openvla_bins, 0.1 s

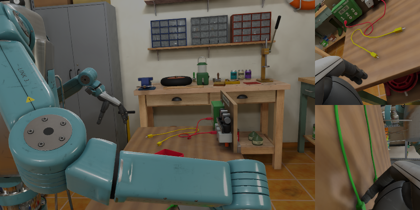R 107 247 551, 38 62 68, -85 -6 53, 6, tips 15 32 125, 15 62 126, 6 44 74. L -203 73 1132, -4 99 16, -95 1 -31, 96, tips 15 12 123, 21 -106 124, 4 -106 125. Base. Camera 371, -6 -98 -20

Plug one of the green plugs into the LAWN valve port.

128 128 128 128 128 128 0 128 129 128 128 127 128 128 128 128 128 128 128 128 128 128 255 128 128 128 128 128 128 128 128 128 128 128 128
